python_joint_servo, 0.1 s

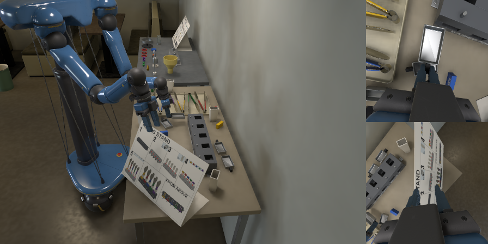R joints 12 53 78 -1 -109 -4, 722 -359 322, 36 -9 -93, -16 -99 3, 40. L joints -19 22 89 -8 -101 53, 580 73 81, 20 7 -98, 59 -81 6, 11. Torso joints 677. Base. Camera 1180 -1136 992, -31 75 -58, 91 41 4
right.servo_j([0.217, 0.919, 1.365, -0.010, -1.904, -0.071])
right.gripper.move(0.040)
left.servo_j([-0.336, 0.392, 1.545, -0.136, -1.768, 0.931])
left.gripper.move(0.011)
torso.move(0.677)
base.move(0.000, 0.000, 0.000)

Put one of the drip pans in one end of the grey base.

right.servo_j([0.217, 0.918, 1.367, -0.009, -1.905, -0.071])
left.servo_j([-0.356, 0.508, 1.333, -0.111, -1.742, 0.937])
left.gripper.move(0.000)
